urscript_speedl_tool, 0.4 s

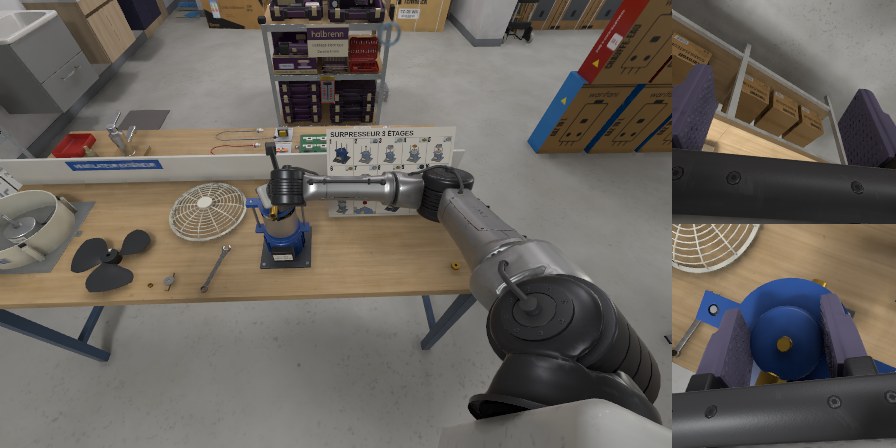R -165 551 529, -37 71 60, 85 0 53, 52. L -462 216 -50, 0 100 3, 88 -1 48, 94. Base. Head -62 52. Camera 805, 0 79 61, 100 0 0

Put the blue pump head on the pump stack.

speedl(in_tool([-0.014, 0.001, 0.017, 0.00, 0.00, 0.00]), a=5) # right
rq_move(142) # right
speedl(in_tool([0.000, 0.000, 0.000, 0.00, 0.00, 0.00]), a=5) # left
rq_move(0) # left
set_base([0.000, 0.000, 0.000])
set_head([0.00, 0.00])
